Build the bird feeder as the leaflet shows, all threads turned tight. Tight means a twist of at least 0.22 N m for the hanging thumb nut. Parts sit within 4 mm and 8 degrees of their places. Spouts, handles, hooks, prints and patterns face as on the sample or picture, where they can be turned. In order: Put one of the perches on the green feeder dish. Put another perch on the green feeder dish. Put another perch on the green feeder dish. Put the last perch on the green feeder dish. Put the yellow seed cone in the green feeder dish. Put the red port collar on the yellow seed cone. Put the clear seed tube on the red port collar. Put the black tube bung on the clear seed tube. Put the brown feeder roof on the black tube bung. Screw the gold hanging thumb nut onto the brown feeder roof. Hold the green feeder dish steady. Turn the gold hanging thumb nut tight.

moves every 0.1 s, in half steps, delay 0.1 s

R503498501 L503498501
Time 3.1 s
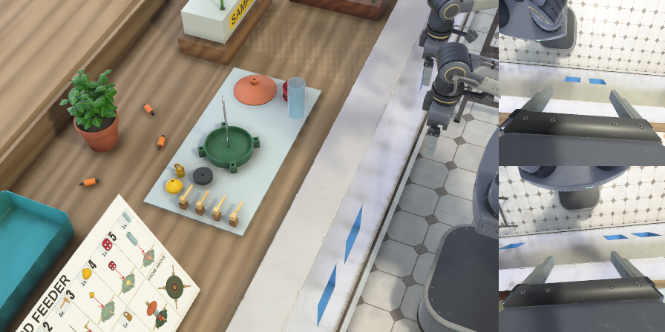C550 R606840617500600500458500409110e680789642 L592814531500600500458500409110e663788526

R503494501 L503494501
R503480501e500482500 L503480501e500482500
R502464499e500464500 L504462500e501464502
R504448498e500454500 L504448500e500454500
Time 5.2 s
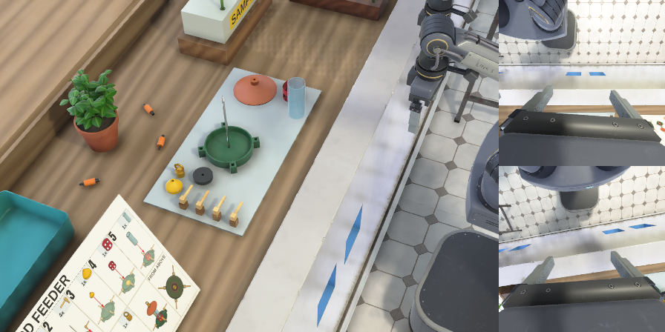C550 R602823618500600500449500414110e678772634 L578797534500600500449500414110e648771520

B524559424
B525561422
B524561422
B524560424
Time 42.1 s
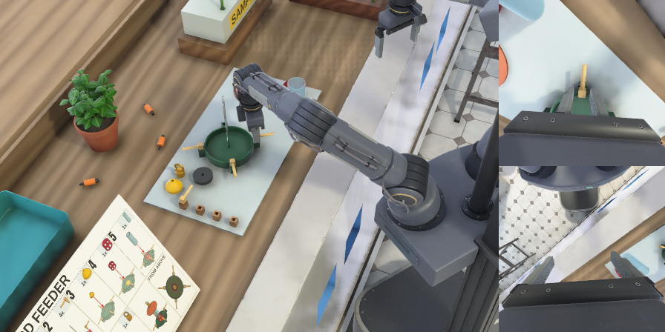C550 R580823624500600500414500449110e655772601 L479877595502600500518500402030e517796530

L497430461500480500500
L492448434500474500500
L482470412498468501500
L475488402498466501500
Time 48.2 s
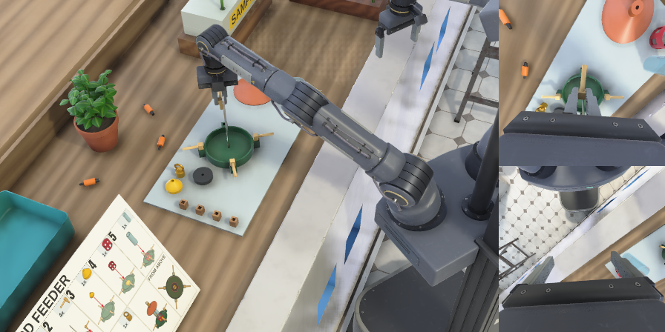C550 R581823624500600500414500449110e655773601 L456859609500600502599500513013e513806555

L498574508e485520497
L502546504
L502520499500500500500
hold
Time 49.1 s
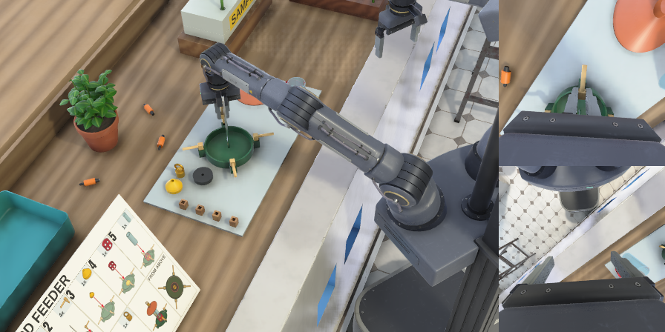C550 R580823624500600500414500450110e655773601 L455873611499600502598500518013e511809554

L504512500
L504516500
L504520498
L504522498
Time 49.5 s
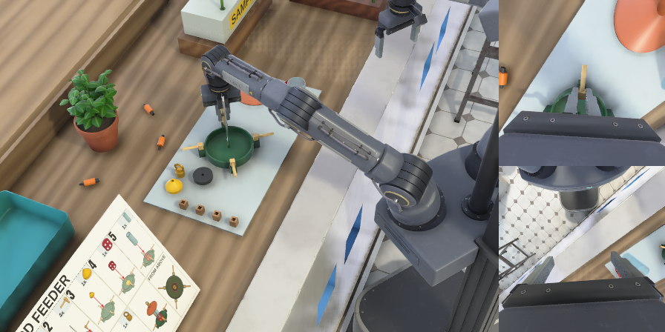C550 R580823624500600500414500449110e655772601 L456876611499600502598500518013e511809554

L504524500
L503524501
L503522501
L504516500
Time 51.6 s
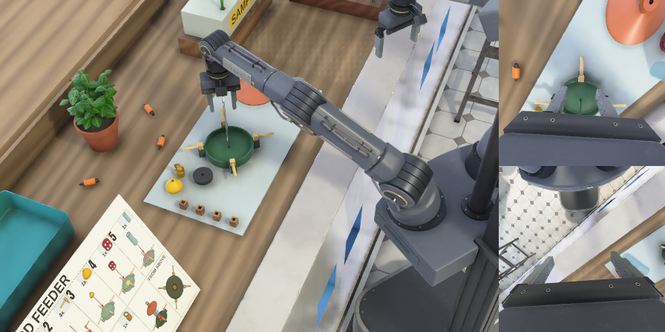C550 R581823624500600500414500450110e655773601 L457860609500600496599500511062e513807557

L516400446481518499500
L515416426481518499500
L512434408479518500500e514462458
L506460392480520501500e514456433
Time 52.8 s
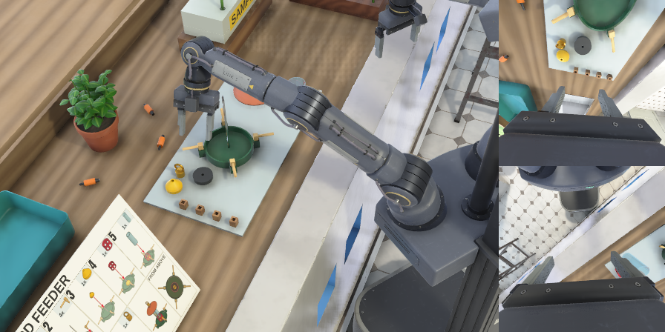C550 R580823624500600500414500450110e655772601 L439839559487590459596500471064e515800545

L432578482481520508500
L444592489482518509500
L455596497485518510500
L465598503487516509500
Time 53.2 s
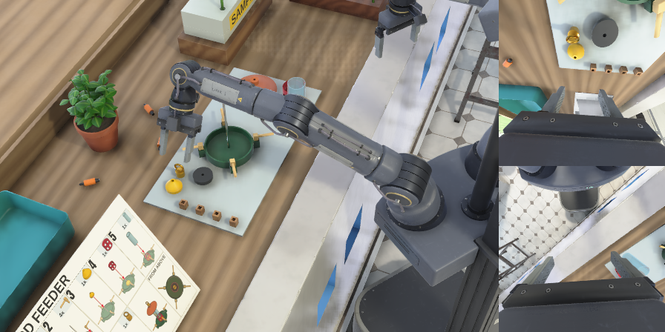C550 R581823624500600500414500450110e655772601 L423859555476583449590500457064e508812549

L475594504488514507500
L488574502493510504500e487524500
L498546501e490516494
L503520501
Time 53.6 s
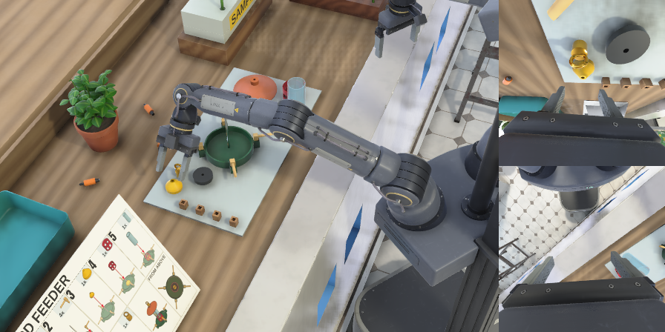C550 R580823624500600500414500450110e655772601 L419875556470579446587500450064e505816549

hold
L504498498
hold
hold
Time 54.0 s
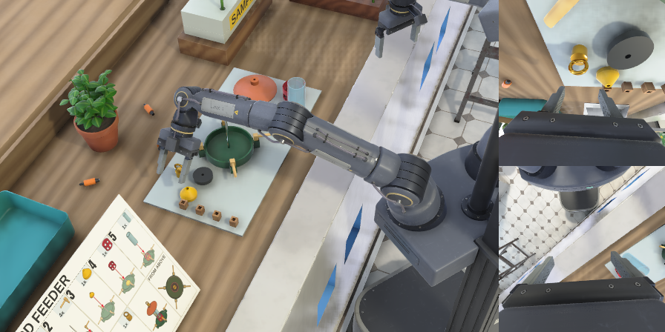C550 R580823624500600500414500449110e655773601 L420876556470579447587500450064e505817549

hold
L507484496500504500500
L514466492500508500500
L526442484501516502500
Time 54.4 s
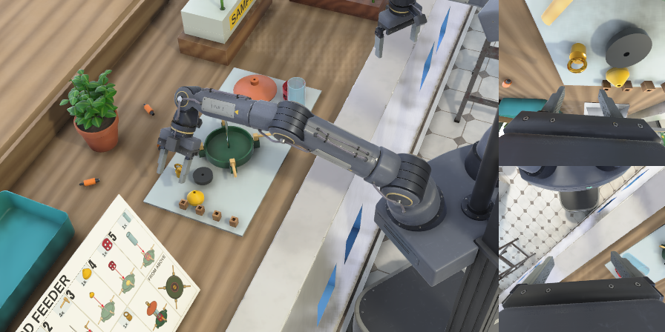C550 R580823624500600500414500450110e655773601 L420873555468579447585500448064e507813547

L539430475501520502500
L550444466500522500500
L555480466500520500500
L542528473500520500500
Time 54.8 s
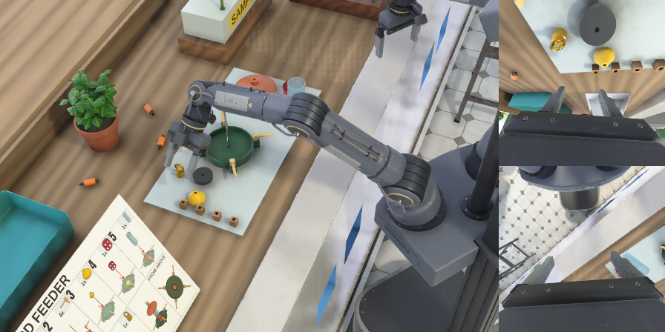C550 R581823624500600500414500449110e655773601 L429863549460579453577500436064e517797537

L527558483500516500500
L513560491499510498500
L508546498
L504522500500502500500
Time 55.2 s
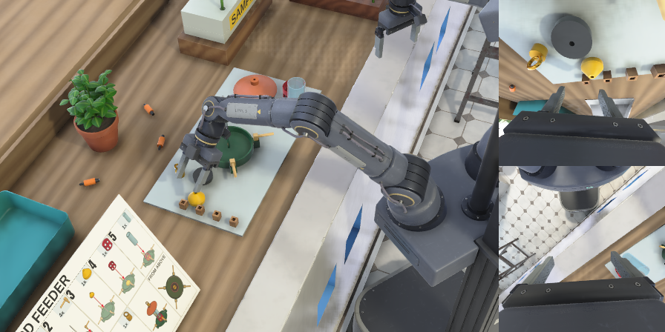C550 R580823624500600500414500450110e655773601 L432875547457579456571500430064e518795534

L504506500
hold
hold
L505488497
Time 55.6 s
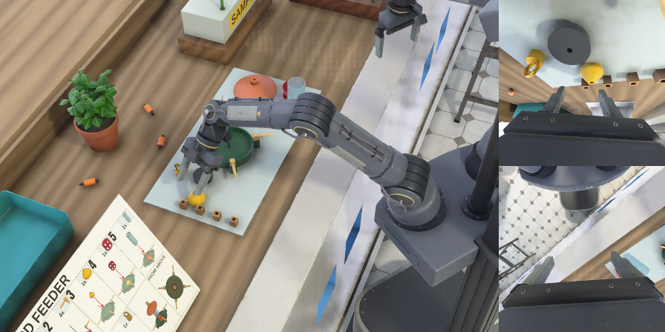C550 R581823624500600500414500450110e655773601 L433876547456579456571500429064e518795534

L507476496
L513468491
L517470489
L518492488
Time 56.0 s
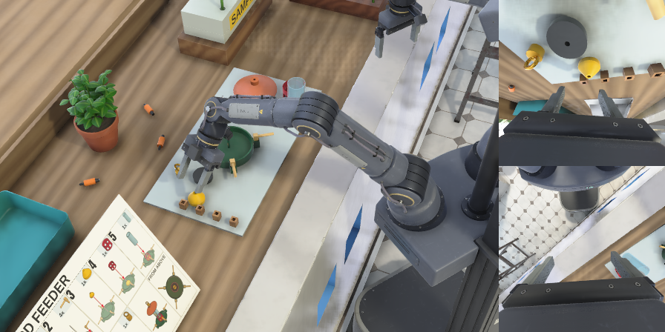C550 R581823624500600500414500449110e655773601 L434871545456579456571500429064e521793533

L516514492e499500489
L510526493
L505524497
L504514498
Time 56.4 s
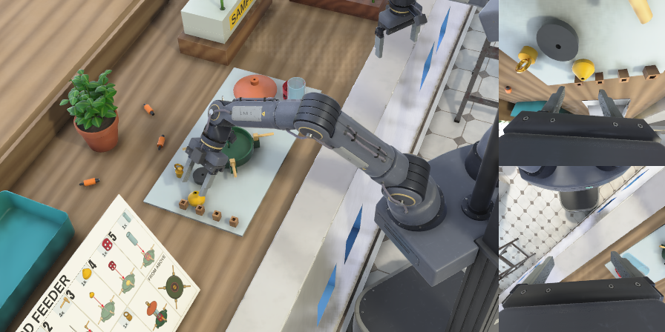C550 R580823624500600500414500450110e655772601 L436875544457579456571500430064e520793531

hold
hold
L502510499
L503524501
L503536501
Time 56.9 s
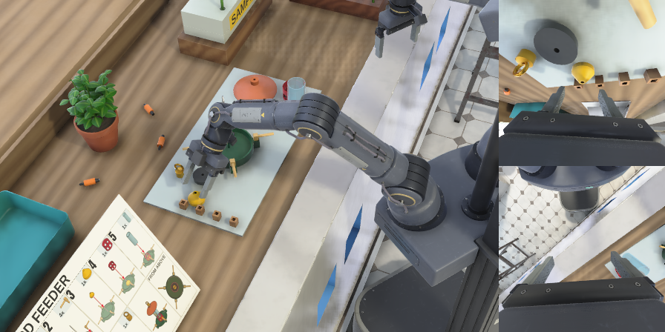C550 R581823624500600500414500450110e655772601 L436877544456579456571500429064e519794532

L502536499
L504534498
L504526498
L504520500
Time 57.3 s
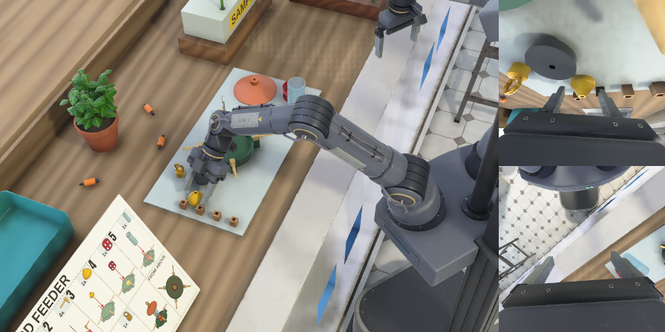C550 R581823624500600500414500450110e655772601 L436884544456578456571500429064e517796533

L504520500504500498479
hold
hold
hold
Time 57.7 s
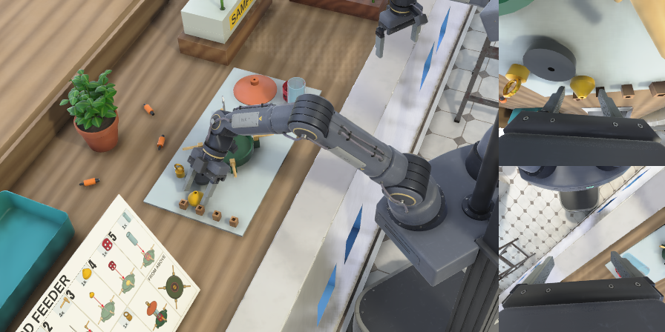C550 R581823624500600500414500449110e655772601 L436884544456577455571498429064e517796534

hold
hold
L497510499505500502500
hold
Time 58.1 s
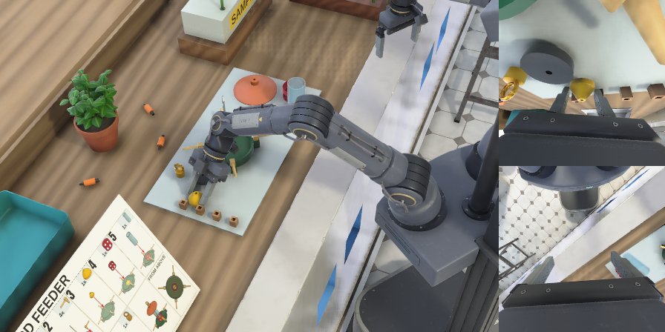C550 R581823624500600500414500449110e655773601 L437885544457578455571498430047e517797534

L499502498
L504488495
L511464492
L520438487
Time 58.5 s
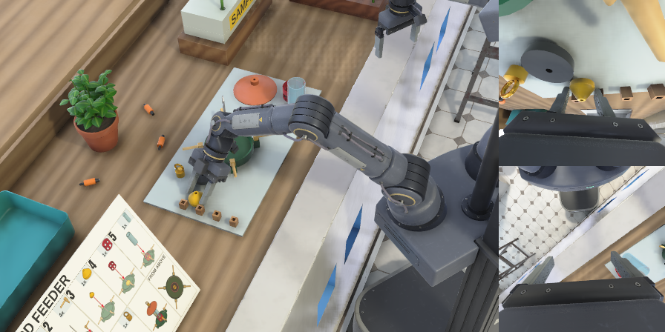C550 R580823624500600500414500450110e655773601 L437882543457579456571500429047e519794532

L528416497
L532398510
L533392528
L533394541
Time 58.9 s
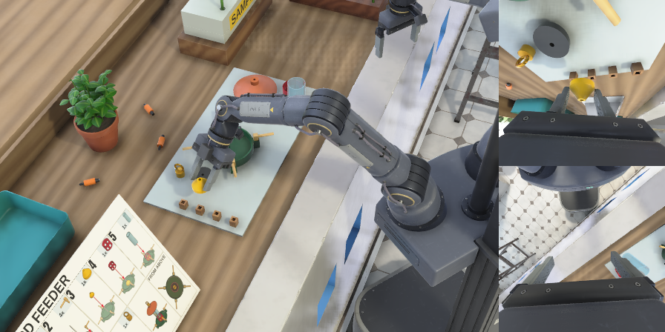C550 R581823624500600500414500450110e655772601 L443863545456579457571501429047e528786529

L532400556
L529404564
L530408573e500500518
L529412575
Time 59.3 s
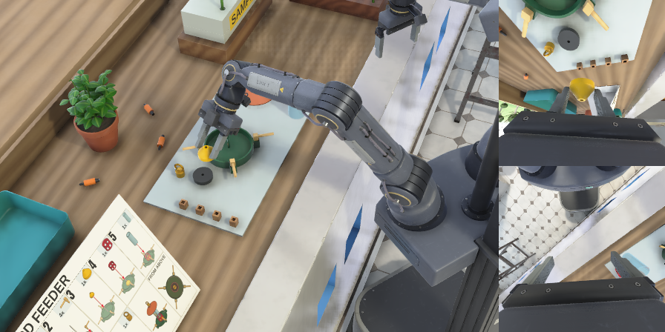C550 R580823624500600500414500450110e655772601 L448846556456579457571500429047e532784530

L528416578
L528418582
L527426585
L528432591
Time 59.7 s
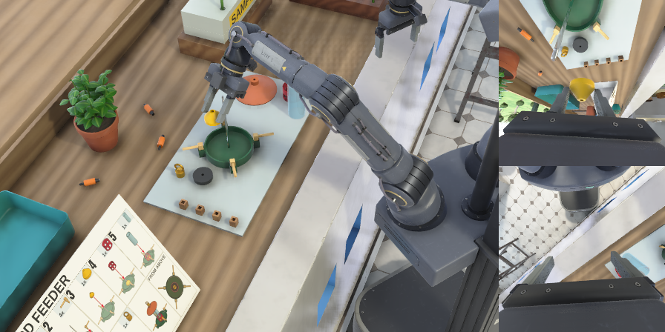C550 R580823624500600500414500449110e655773601 L454827575457579457571500429047e530786540

L525458582
L522494563
L515524540
L507538517
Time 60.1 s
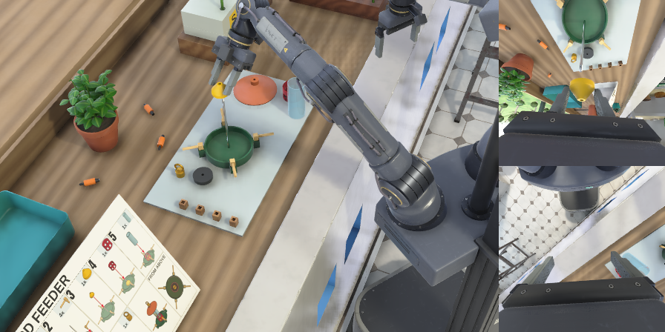C550 R581823624500600500414500450110e655773601 L458824589457579456571500430047e528789551

L504532503
L504516498
hold
hold
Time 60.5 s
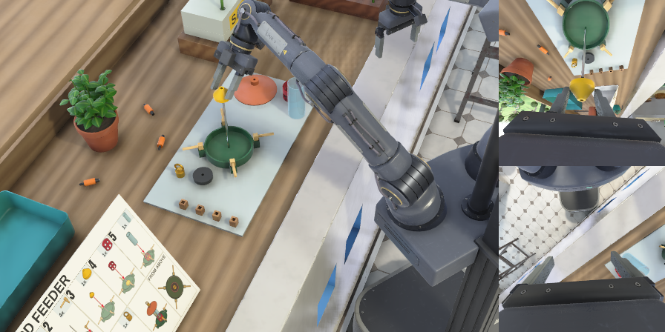C550 R581823624500600500414500449110e655773601 L458828590456579457571500430047e528789551

hold
L502482499
L504468498
L504470500499498498500
L504484500497498499500
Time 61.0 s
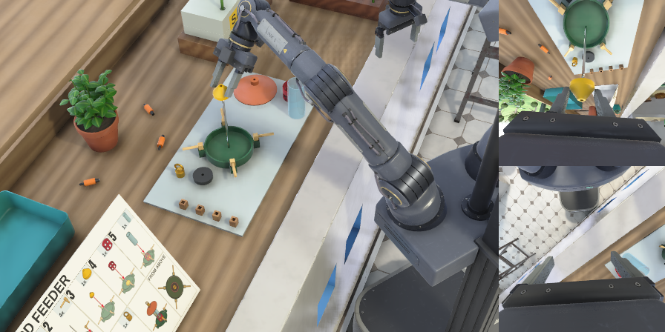C550 R580823624500600500414500450110e655773601 L458825590457579457571500430047e528790552

L504506503
L504520500
L504518498
hold
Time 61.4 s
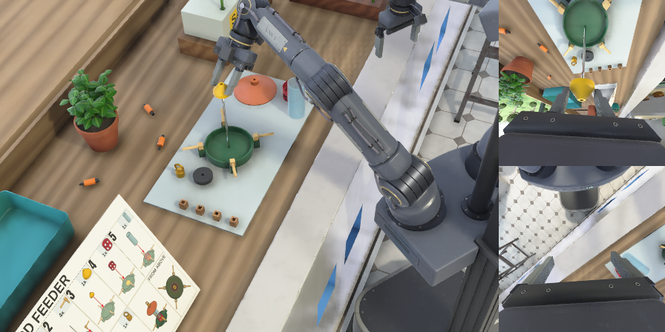C550 R580823624500600500414500450110e655773601 L458826590457579455572499430047e528790552

hold
hold
L502502499
L502506499
L504512498499498498500
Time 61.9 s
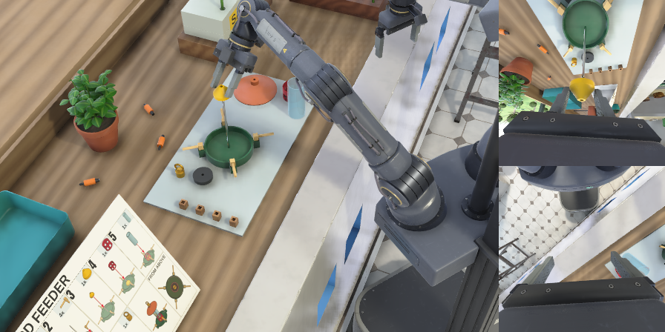C550 R581823624500600500414500450110e655773601 L458828590457579455572499430047e528790552

L504520498
L504538498500500500500e489506492
L504556498
L504572498
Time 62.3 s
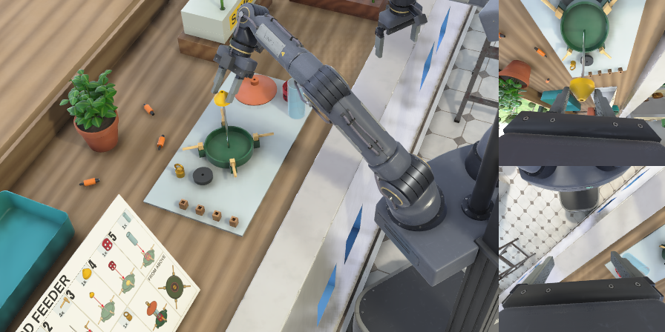C550 R581823624500600500414500450110e655773601 L458835590458579455572498430047e526791551

L503586501
L503592501
L504594498
L504592498
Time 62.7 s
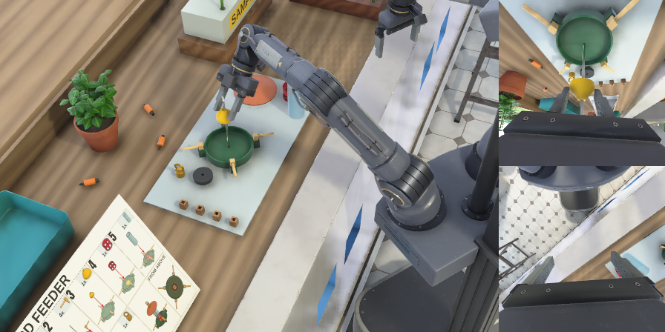C550 R580823624500600500414500450110e655773601 L458852590458579455572498430047e524792551

L504594500e475526509
L503592501
L503584501
L504568498
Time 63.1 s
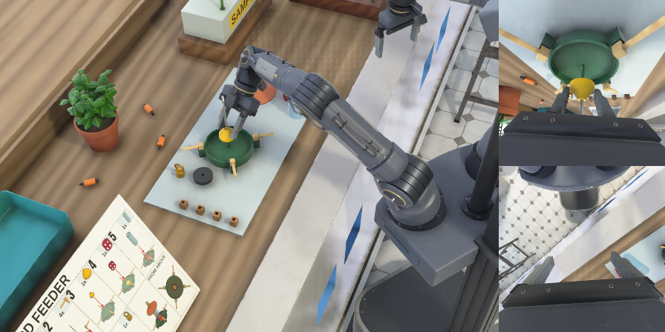C550 R580823624500600500414500450110e655772601 L458871590458579455572499431047e520797552

L504548498
L502530499
L502520499
L502508499
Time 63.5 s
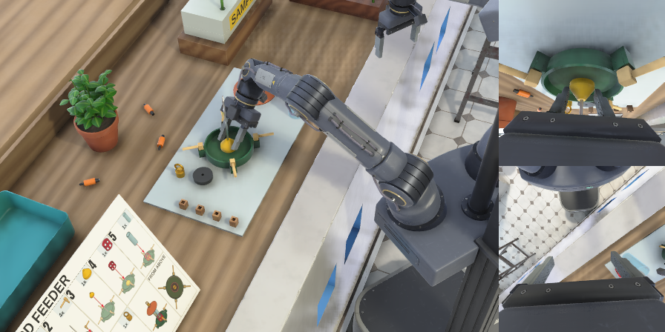C550 R580823624500600500414500450110e655772601 L458881590458579455572499430047e518800554

hold
hold
L504500500500500500518
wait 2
L502500499
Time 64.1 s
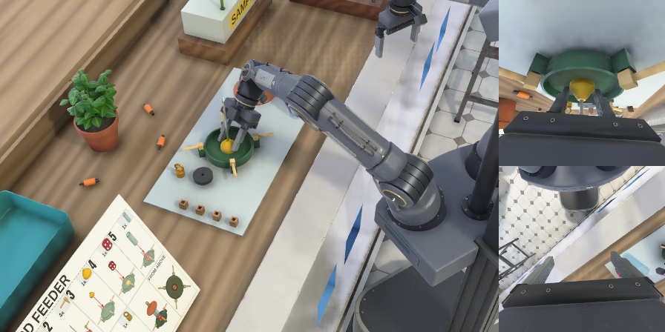C550 R581823624500600500414500450110e655772601 L458882590458579455572498430053e517801555

hold
hold
R504500500500496500500 L506490503
R505502502500488500500 L512478510
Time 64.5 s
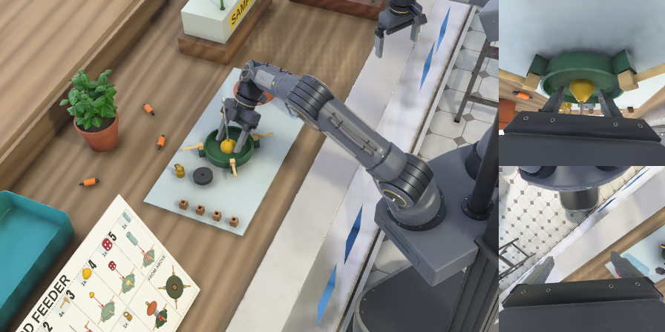C550 R580823624500600500414500449110e655773601 L458882590458579455572498430065e517801555

R508504502500478500500 L521464518
R511506503500468500500 L529452525
R512506505500462500500 L534440534500500500513
R513506507501460502500 L539426543
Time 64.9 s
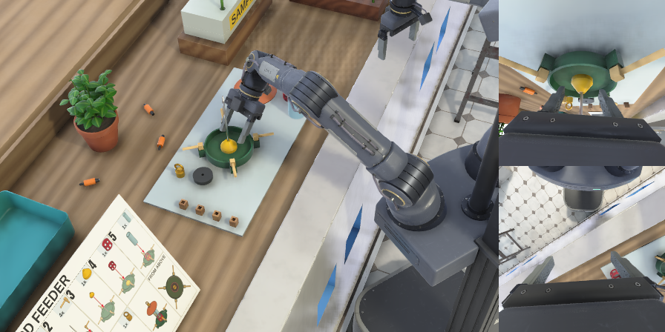C550 R582824624501600500424500435110e656773602 L462874594458579455572499430065e520799556

R513506507501460502500 L541420551e518492520
R514506504500460500500 L541418560
R512508505500460500500 L533426571
R510508506500462500500 L523436585501500502500
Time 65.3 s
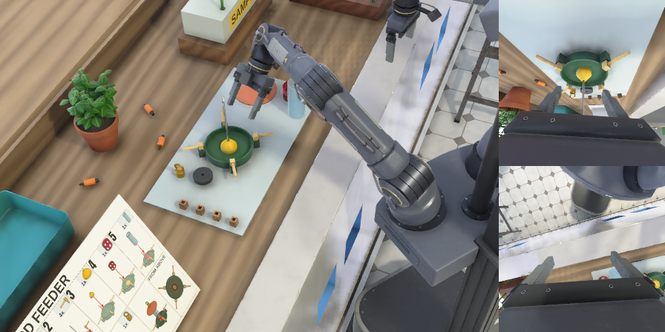C550 R584826626500600500449500414110e659773603 L471857608458579455572499430078e525797562

R511508508500462500500 L521452595
R512506505500462500500 L529468596
R511506503500464500500 L544480595
R510504502500470500500 L561488588
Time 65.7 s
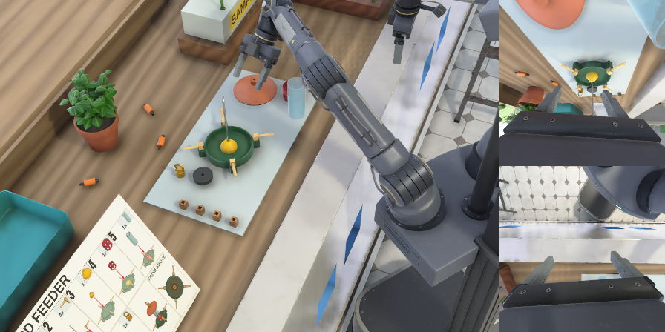C550 R585828628500600500474500403110e661773605 L476849627458579455572499431078e530806581

R507502501500480500500 L574496579
R504500500500490500500 L585498570501502502500
L587502553
L590506533
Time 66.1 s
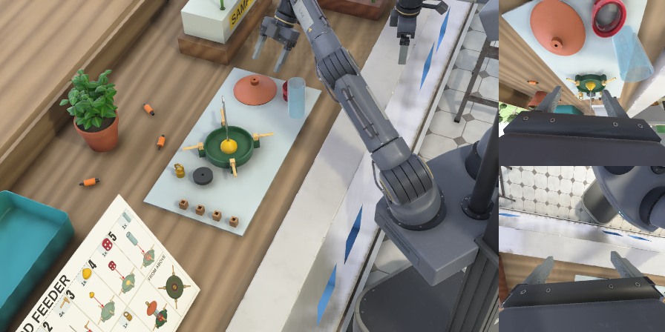C550 R586828628500600500483500401110e661773605 L491849641457579456571500430078e538812592

L576524516e513492502
L561554508e495498496
L540582503
L523594501
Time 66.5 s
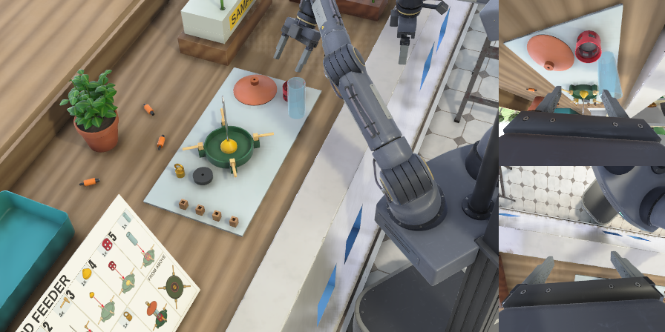C550 R586828628500600500483500401110e661773605 L505857645457579456571500430078e542811594

L509584500
L504560498
L503534496
L501512497
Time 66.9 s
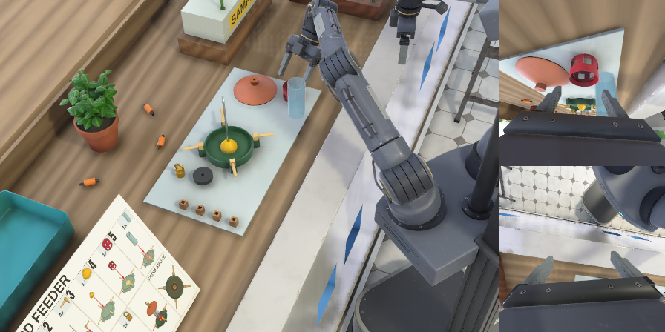C550 R586828628500600500483500401110e661773605 L507873646457579456571500430078e539814594

hold
L502498499
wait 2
L501498497
R503498496
hold
L501498497
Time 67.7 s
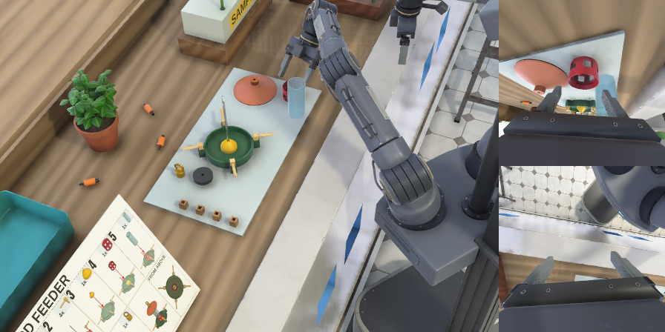C550 R586828628500600500483500401110e661773605 L507873646457579456571500430078e539814594

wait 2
L500508496
L501520493
L502530495
L501534497
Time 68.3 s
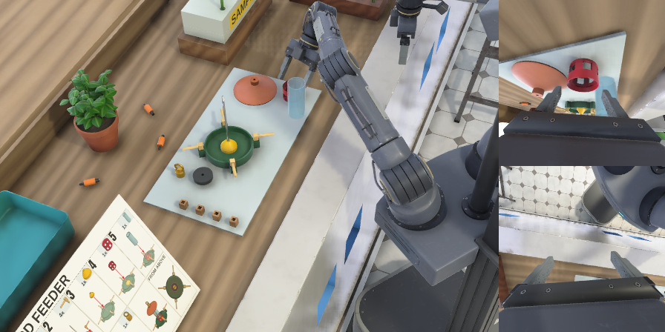C550 R586828628500600500483500401110e661773605 L507876645457579456571500430078e539815594

L501532497
L501524497
L502512499
hold
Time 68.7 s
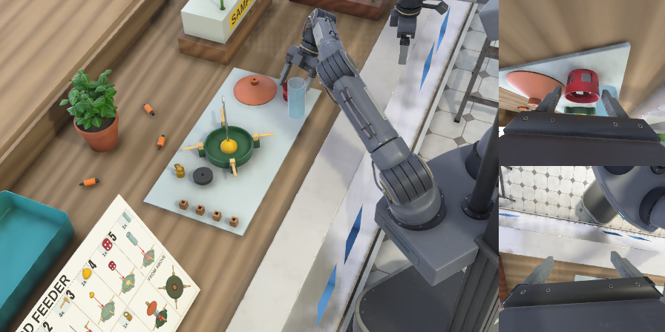C550 R586828628500600500483500401110e661773605 L507882645457579456571500430078e538817595

hold
L501498497500500500480
hold
hold
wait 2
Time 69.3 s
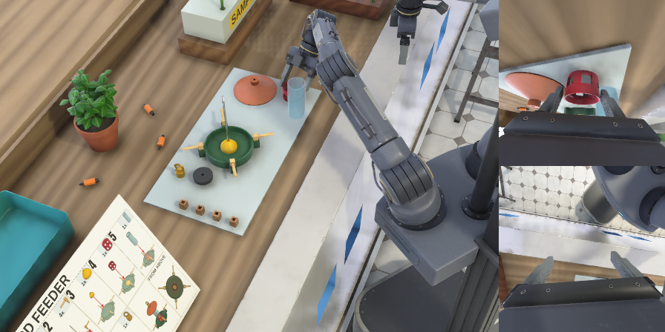C550 R586828628500600500483500401110e661773605 L507882645457579456571500430062e538817595

hold
L502494499
L502482499
L501464497501502502500
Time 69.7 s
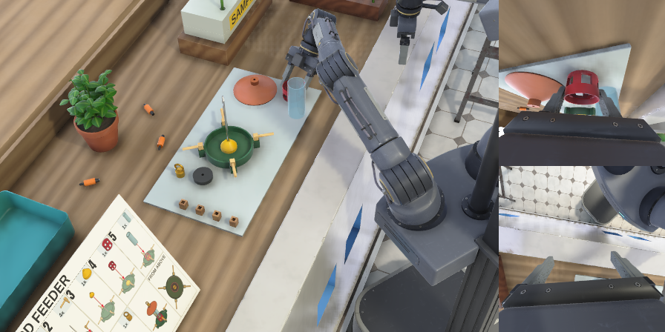C550 R586828628500600500483500401110e661773605 L507881645457579456571500430062e538817595

L501434497501504502500e504478486
L499408498500508500500e509472486
L498390501500510500500e513468486
L497388499500512500500e519468490
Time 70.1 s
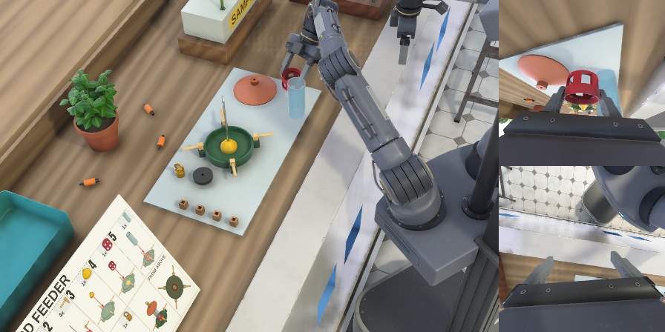C550 R586828628500600500483500401110e661773605 L506864645455579458568500426062e540810592

L495388498500512500500e520472491
L492388493500512500500e528470492
L492388486500512500500e528466489
L493388479500512500500
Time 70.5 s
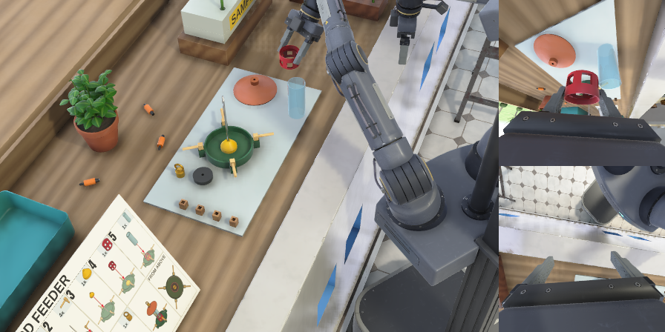C550 R586828628500600500483500401110e661773605 L505841644452579463561500421062e545803589

L492388468499512503500
L490394460499512503500e522460473
L484398454500512500500e523456467
L478404450500512500500e520462469
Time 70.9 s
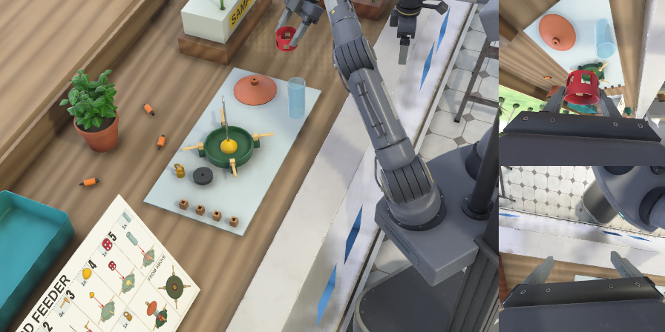C550 R586828628500600500483500401110e661773605 L503822638448579466555500416062e548797585

L465418455500512500500
L449440464500512500500
L431468473498512501500
R502500499 L414488475498514501500
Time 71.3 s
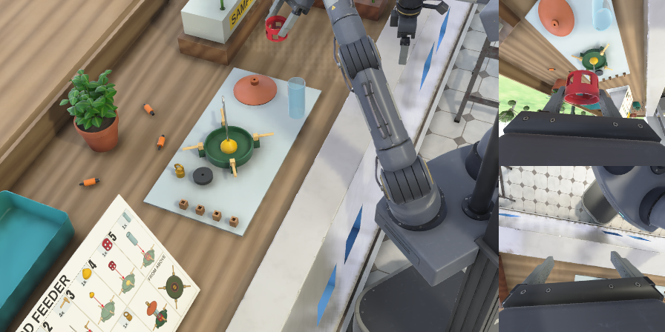C550 R586828628500600500483500401110e661773605 L492806630446579472546500411062e548792579

L404498472501516502500
L396498463501516502500
L399498454501516502500
L405498449500516500500
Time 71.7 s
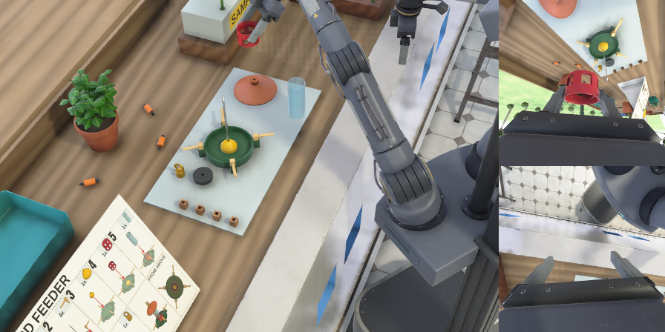C550 R586828628500600500483500401110e661773605 L474806624443579477537500407062e542792575

L410498437500518500500
L423498432500518500500
L444498425501518502500
L469500426503520501500
